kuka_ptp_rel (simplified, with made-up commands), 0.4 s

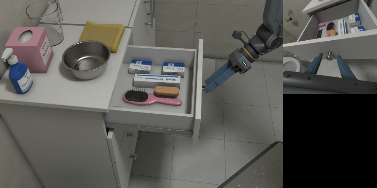R joints 4 42 141 109 50 30, 464 169 65, 27 70 -66, 65 -64 -42, 58. Torso joints 568. Camera -71 830 898, 57 -38 -73, -59 -81 -5

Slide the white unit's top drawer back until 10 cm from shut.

PTP_REL {A1 -1.63, A2 3.23, A3 -1.39, A4 2.96, A5 0.94, A6 -2.22}
GRIP(17.8)
